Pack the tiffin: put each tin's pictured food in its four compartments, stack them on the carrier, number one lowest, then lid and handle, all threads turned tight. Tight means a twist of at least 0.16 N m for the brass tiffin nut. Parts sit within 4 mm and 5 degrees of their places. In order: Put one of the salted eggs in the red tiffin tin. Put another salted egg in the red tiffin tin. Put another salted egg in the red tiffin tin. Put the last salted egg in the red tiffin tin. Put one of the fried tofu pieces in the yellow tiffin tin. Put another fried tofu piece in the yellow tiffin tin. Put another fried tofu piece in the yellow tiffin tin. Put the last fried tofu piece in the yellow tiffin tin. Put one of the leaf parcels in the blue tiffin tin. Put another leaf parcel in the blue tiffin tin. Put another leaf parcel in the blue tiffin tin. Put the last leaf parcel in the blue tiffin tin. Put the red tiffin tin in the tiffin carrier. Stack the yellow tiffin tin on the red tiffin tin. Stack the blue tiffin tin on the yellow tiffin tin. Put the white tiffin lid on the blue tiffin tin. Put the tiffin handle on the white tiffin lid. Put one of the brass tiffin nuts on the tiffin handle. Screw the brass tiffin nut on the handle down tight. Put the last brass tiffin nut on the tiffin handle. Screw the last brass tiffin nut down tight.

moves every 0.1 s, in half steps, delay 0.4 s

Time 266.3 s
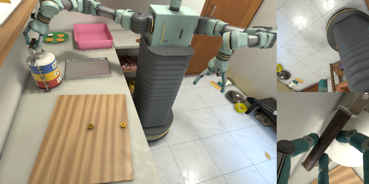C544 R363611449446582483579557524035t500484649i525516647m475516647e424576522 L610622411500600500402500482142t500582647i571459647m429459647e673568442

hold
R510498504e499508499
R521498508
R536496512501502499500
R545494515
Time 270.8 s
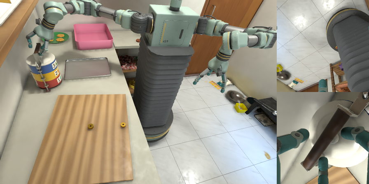C544 R369618451447583484580555525060t500466647i534520647m466520647e425578526 L610622411500600500402500482142t500582647i571459647m429459647e673568442

Ri499499500
hold
hold
R507490504
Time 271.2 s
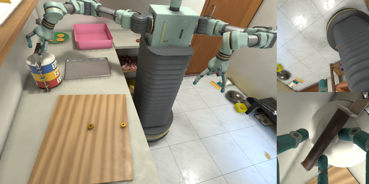C544 R369618451447583484580555525052t500466647i530517647m471517647e425578526 L610622411500600500402500482142t500582647i571459647m429459647e673568442

R513482505e500502500
R528476498500502497500
R544476485500504494500
R562486463499506490500
R575502442499508487500
R584520426498512483500
R587532414499514482500
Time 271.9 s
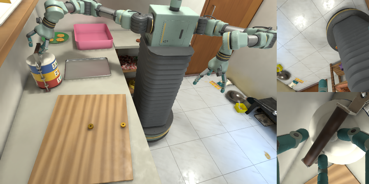C544 R372616450448584484580555524052t500466647i530517647m471517647e425577526 L610622411500600500402500482142t500582647i571459647m429459647e673568443

R588538410498514480500e480514403
R588540407499514482500e483518398
R590540409499514482500e487524394
R590538409499514482500
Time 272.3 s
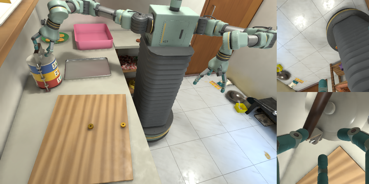C544 R386617439454588486586548519052t500466647i530517647m471517647e422576515 L610622411500600500402500482142t500582647i571459647m429459647e672568442

R588540410499514482500
R588540410500514480500
R587540409500514480500
R588540407500516480500
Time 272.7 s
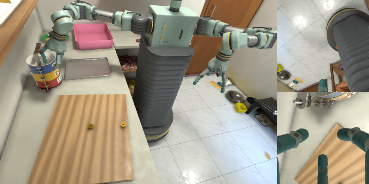C544 R400624424462592489591539511052t500466647i530517647m471517647e419578501 L610622411500600500402500482142t500582647i571459647m429459647e672568443

R588540407500516483500
R590540409502516482500
R588538410502514482500
R588538410502514482500
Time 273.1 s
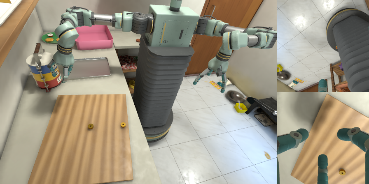C544 R416632407473596492596527503052t500466647i530517647m471517647e420581481 L610622411500600500402500482142t500582647i571459647m429459647e673568443

R588538410502514482500
R587540409503516483500
R583536416502514484500e563524401
R574534424502514487500e563518412
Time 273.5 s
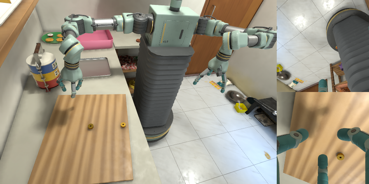C544 R432640390484599496598516493052t500466647i530517647m471517647e425585461 L610622411500600500402500482142t500582647i571459647m429459647e673568443

R556524443500510489500e551514435
R539514463500508492500
R520504483
R509500495
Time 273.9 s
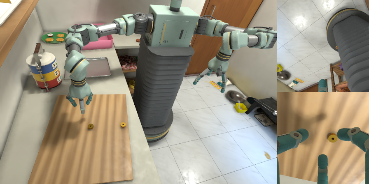C544 R448648373494600499599506484052t500466647i530517647m471517647e435590442 L610622411500600500402500482142t500582647i571459647m429459647e673568443

hold
hold
hold
R501514504t500505500i495497500m505497500
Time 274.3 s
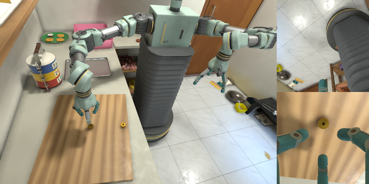C544 R456652364500600500598500479052t500466647i530517647m471517647e442592434 L610622411500600500402500482142t500582647i571459647m429459647e673568443

R500538506
R500570508t500505500
R500588508t500503499i496498499m505497498
R501586507t500507498i491495497m510495496
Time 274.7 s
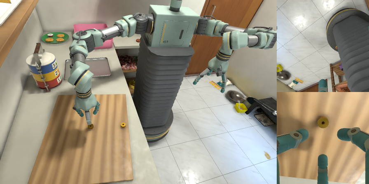C544 R456653364500600500598500479050t500467647i529517647m472516647e442592434 L610622411500600500402500482142t500582647i571459647m429459647e673568443

R501570504500500500500t500501500i499500500m500501500
R501546504m497502501
R501526504
hold
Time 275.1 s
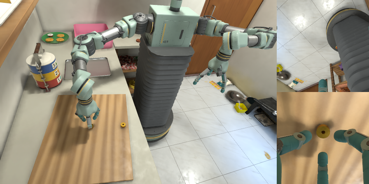C544 R456666365500600500598500479038t500472646i524514646m477513646e442597434 L610622411500600500402500482142t500582647i571459647m429459647e673568443

hold
R501496501
hold
hold
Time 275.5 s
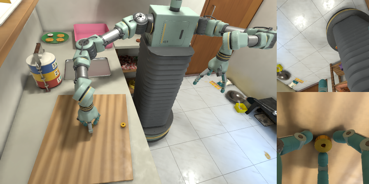C544 R456675365500600500598500479038t500473646i523514646m477514646e444602434 L610622411500600500402500482142t500582647i571459647m429459647e673568443

Rt500504500i497498500m503498500
Rt500511500i491494500m509494500
Rt500504499i495497498m505497498
Rt500502500i498499500m502499500
Rt500501500i499499500m501499500
Rt500508498i491495497m509495497
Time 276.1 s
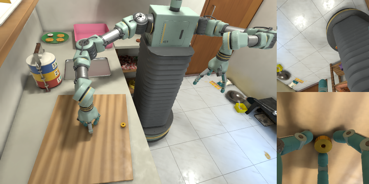C544 R456675365500600500598500479032t500477647i521512647m479512647e444602434 L610622411500600500402500482142t500582647i571459647m429459647e673568443

Rt500513495i484491492m516491492
Rt500515493i481489490m519489490
hold
Ri483490490
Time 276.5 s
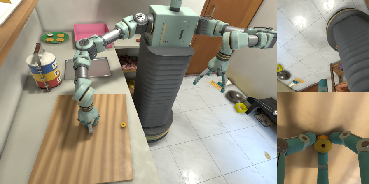C544 R456675365500600500598500479026t500480646i518510646m481511646e444602434 L610622411500600500402500482142t500582647i571459647m429459647e673568443

hold
hold
R503488503
R503478503
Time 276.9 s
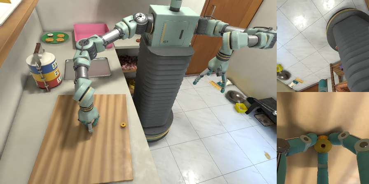C544 R456675365500600500598500479021t500482646i516509646m483509646e444602434 L610622411500600500402500482142t500582647i571459647m429459647e673568443

R500458503
R498438504
R494414508500498500500
R485404517500496500500
R468406530500494500500
